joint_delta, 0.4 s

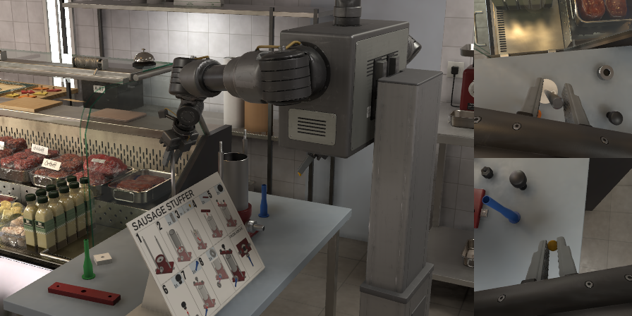R joints 64 82 -117 109 -6 -12 -104, 404 -482 137, 50 22 -84, 40 -92 0, 14. L joints 82 -17 -110 45 -53 -16 -41, 673 -101 222, 49 -11 -87, -23 -97 0, 30. Torso joints 933. Base. Camera -587 1459 842, 52 -80 -29, -84 -54 0

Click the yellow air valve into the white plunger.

R517453519489460483518486 L534549536659440439585530 B500500500
